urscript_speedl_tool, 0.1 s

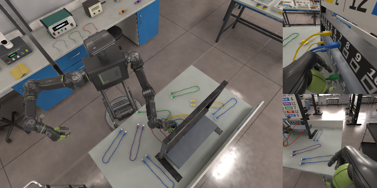R -562 1036 313, 51 77 38, 59 0 -81, 14, tips 15 26 124, 15 67 125, 6 44 74, -10 40 66, -22 39 60. L 191 1210 341, 43 76 -48, -75 0 -67, 10, tips 15 -31 123, 15 -67 126, 6 -45 65, -10 -42 58, -22 -41 52. Base. Camera 1322, -5 87 49, 100 6 0

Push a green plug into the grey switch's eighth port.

speedl(in_tool([0.000, 0.000, 0.000, 0.00, 0.00, 0.00]), a=5) # right
rq_move(217) # right
set_thumb([0.000, 0.000, 0.000]) # right
set_index([0.000, 0.000, 0.000]) # right
set_middle([0.000, 0.000, 0.000]) # right
set_ring([0.000, 0.000, 0.000]) # right
set_little([0.000, 0.000, 0.000]) # right
speedl(in_tool([-0.065, 0.006, -0.165, 0.00, 0.00, 0.00]), a=5) # left
rq_move(219) # left
set_thumb([0.000, 0.000, 0.000]) # left
set_index([0.000, 0.000, 0.000]) # left
set_middle([0.000, 0.005, -0.015]) # left
set_ring([0.001, 0.009, 0.038]) # left
set_little([0.008, 0.008, 0.031]) # left
set_base([0.000, 0.000, 0.00])
